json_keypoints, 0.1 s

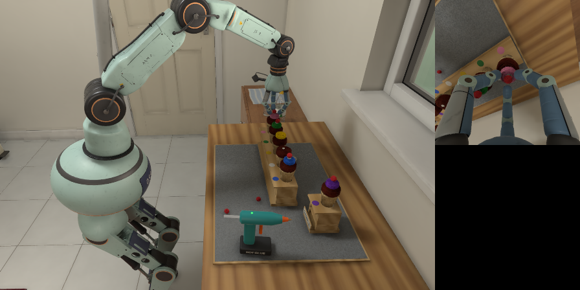R 552 192 952, -1 0 -100, 89 46 -1, 28, tips 0 -22 147, 19 11 147, -19 11 147. Base. Camera 305 -843 1487, 1 83 -56, 100 -3 -3
{"arm": {"points": [552.8, 192.1, 1071.8, 530.9, 181.2, 952.0, 573.3, 202.9, 951.7], "thumb": [0.0, -21.5, 146.8], "index": [19.0, 11.1, 146.8], "middle": [-19.1, 10.9, 147.2]}, "base": [0.0, 0.0, 0.000]}

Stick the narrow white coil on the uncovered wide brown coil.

{"arm": {"points": [562.9, 189.0, 1090.8, 535.9, 177.2, 970.1, 594.8, 202.3, 971.5], "thumb": [0.0, -31.5, 146.9], "index": [27.0, 16.1, 146.8], "middle": [-27.1, 15.9, 147.2]}, "base": [0.2, 0.0, 0.000]}
